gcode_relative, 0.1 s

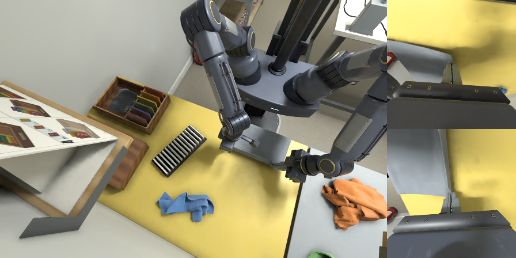R 451 -79 48, 0 0 -100, 100 0 0, 2. L 450 140 46, 0 -42 -91, 100 1 -1, 2. Base. Camera 740 -70 801, -36 -21 -91, -43 90 -4

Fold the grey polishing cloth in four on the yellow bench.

T1 G91 G1 X12.1 Y-0.4 Z-1.7 A0.0 B0.0 C0.0 S0.0
T2 G91 G1 X12.2 Y0.0 Z-0.8 A0.0 B0.0 C0.0 S3.5
